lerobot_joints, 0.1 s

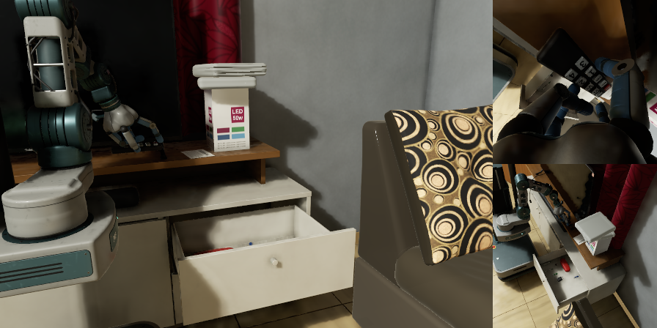R joints -84 2 -3 132 24 32 64, 239 476 416, 38 21 -90, 92 0 38, 32, tips 0 28 121, 59 0 161, 0 79 158, 0 0 151. Torso joints 324. Camera 230 -733 656, 29 92 -25, 95 -31 -2
{"j1.pos": -84.2, "j2.pos": 1.9, "j3.pos": -2.6, "j4.pos": 132.4, "j5.pos": 23.9, "j6.pos": 31.9, "j7.pos": 63.7, "grip.pos": 20, "thumb_x.pos": 0.0, "thumb_y.pos": 28.3, "thumb_z.pos": 120.9, "index_x.pos": 59.3, "index_y.pos": 0.0, "index_z.pos": 160.9, "middle_x.pos": 0.0, "middle_y.pos": 78.9, "middle_z.pos": 157.6, "ring_x.pos": 0.3, "ring_y.pos": 0.0, "ring_z.pos": 150.7, "t1.pos": 324.2}

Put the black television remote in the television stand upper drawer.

{"j1.pos": -78.6, "j2.pos": 3.0, "j3.pos": -7.2, "j4.pos": 134.0, "j5.pos": 22.0, "j6.pos": 33.2, "j7.pos": 57.7, "grip.pos": 20, "thumb_x.pos": 0.0, "thumb_y.pos": 28.2, "thumb_z.pos": 121.2, "index_x.pos": 42.4, "index_y.pos": 0.0, "index_z.pos": 159.7, "middle_x.pos": 0.0, "middle_y.pos": 79.2, "middle_z.pos": 158.1, "ring_x.pos": 10.3, "ring_y.pos": 0.0, "ring_z.pos": 143.8, "t1.pos": 324.2}
